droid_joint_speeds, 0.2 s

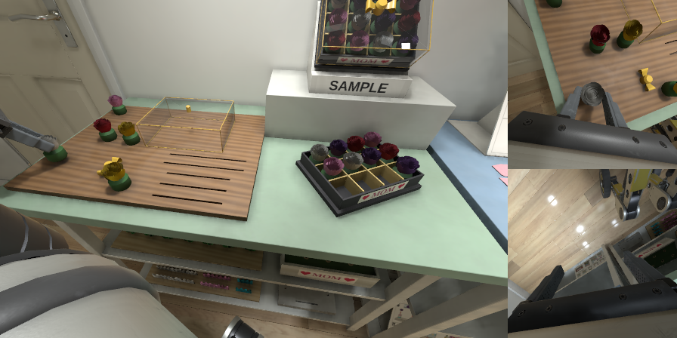R joints 134 105 -106 141 -75 115 -139, 221 -360 93, 0 0 -100, 0 100 0, 110. L joints 99 129 -84 89 -74 83 -47, 181 655 74, 50 -6 -86, -11 -99 0, 39. Torso joints 225. Base. Head 32 42. Camera 110 44 344, 62 39 -68, 53 -85 0

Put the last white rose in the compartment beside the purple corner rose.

[0.00, 0.00, 0.00, 0.00, 0.00, 0.00, 0.00, 0.00, -0.13, -0.02, 0.29, 0.14, 0.05, 0.14, 0.22, 0.73, 0.000, 0.000, 0.000, 0.00, 0.00, 0.00]
